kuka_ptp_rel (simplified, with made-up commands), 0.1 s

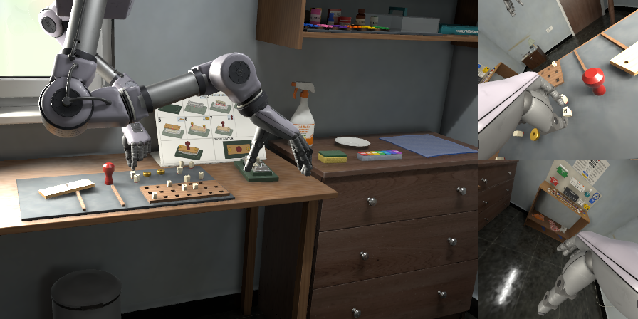R joints -19 28 129 16 -71 18, 385 -347 1072, 0 0 -100, 100 0 0, 96, tips 15 -12 123, 26 105 124, 5 106 125, -16 106 122, -40 102 103. L joints -55 36 108 77 -36 -87, 66 333 857, 0 0 -100, -47 88 0, 11, tips 15 -28 125, 22 -65 126, 5 -43 74, -11 -40 66, -27 -38 60. Torso joints 668. Base. Camera 127 -1410 1413, 16 94 -29, 99 -15 6

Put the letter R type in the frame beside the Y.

R: PTP_REL {A1 0.02, A2 -0.09, A3 0.00, A4 -0.03, A5 -0.03, A6 -0.06}
L: PTP_REL {A1 1.15, A2 -1.05, A3 -1.50, A4 0.13, A5 -0.75, A6 -1.22}
L: GRIP(11.0)
